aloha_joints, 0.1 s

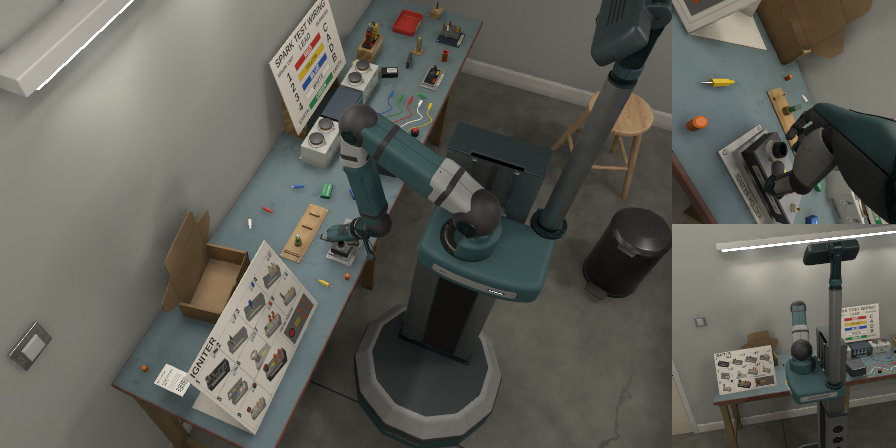R joints 99 65 133 -59 -30, -1 -369 55, -31 -8 -95, 25 -97 0, 25, tips 16 19 106, 16 75 108, 6 43 75. Torso joints 791. Base. Camera 933 35 1614, -52 -24 -82, -41 91 0
[1.724, 1.130, 2.326, -1.030, -0.517, 0.26, 0.016, 0.019, 0.106, 0.016, 0.075, 0.108, 0.006, 0.043, 0.075, 0.791, 0.000, 0.000, 0.000]

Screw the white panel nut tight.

[1.724, 1.134, 2.326, -1.039, -0.530, 0.26, 0.016, 0.020, 0.106, 0.016, 0.074, 0.108, 0.006, 0.043, 0.074, 0.791, 0.000, 0.000, 0.000]
